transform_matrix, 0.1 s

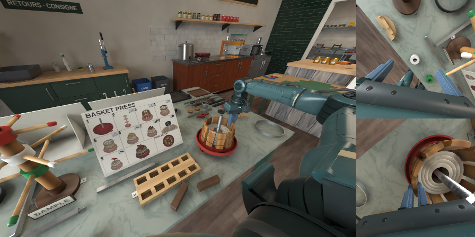R 408 -562 144, 0 -1 -100, 30 95 -1, 11. L 339 399 254, 0 0 -100, 68 -74 0, 110. Base. Camera 105 -45 529, 71 -42 -57, -51 -86 0
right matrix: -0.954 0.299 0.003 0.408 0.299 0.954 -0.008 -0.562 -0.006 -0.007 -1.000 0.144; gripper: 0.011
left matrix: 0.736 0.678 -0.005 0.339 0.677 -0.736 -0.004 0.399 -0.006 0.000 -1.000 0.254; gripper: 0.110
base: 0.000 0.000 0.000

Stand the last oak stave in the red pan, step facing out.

right matrix: -0.954 0.299 0.003 0.408 0.299 0.954 -0.008 -0.562 -0.006 -0.007 -1.000 0.139; gripper: 0.026
left matrix: 0.735 0.678 -0.005 0.339 0.678 -0.735 -0.004 0.399 -0.006 0.000 -1.000 0.254
